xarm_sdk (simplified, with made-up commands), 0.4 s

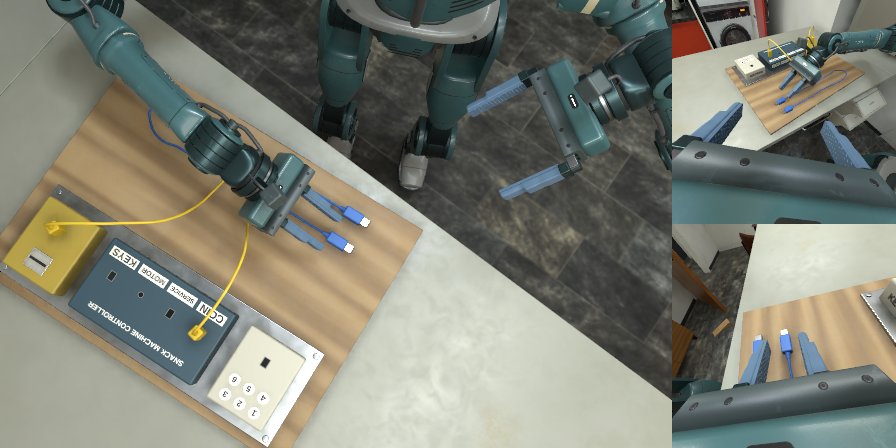R 473 -67 1102, 28 78 -57, 94 -33 0, 40. L 357 126 1275, 47 -72 -51, -87 -46 -17, 110. Base. Camera 628 -25 2016, -18 -3 -98, -21 98 1
right.set_servo_cartesian([473.4, -67.2, 1102.0, 179.7, -55.4, 70.7])
right.set_gripper_position(307)
left.set_servo_cartesian([357.2, 125.5, 1275.4, -161.4, -57.3, -78.3])
left.set_gripper_position(850)
base.move(0.0, 0.0, 0.0)

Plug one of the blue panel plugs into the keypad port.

right.set_servo_cartesian([477.0, -53.5, 1080.1, 180.5, -55.2, 70.1])
left.set_servo_cartesian([357.1, 125.5, 1275.4, -161.4, -57.3, -78.3])
base.move(-0.1, 0.1, 0.0)
